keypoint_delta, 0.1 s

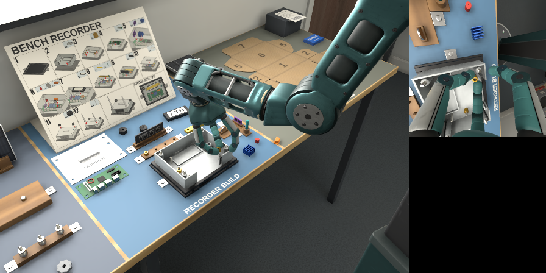R 44 629 694, 32 94 -15, 8 -18 -98, 25, tips 0 -16 154, 28 16 153, -13 7 152. Base. Camera 1486, 0 65 76, 100 -1 0

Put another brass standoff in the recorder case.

R500500499500499498500501507t500501500i500500500m501500499
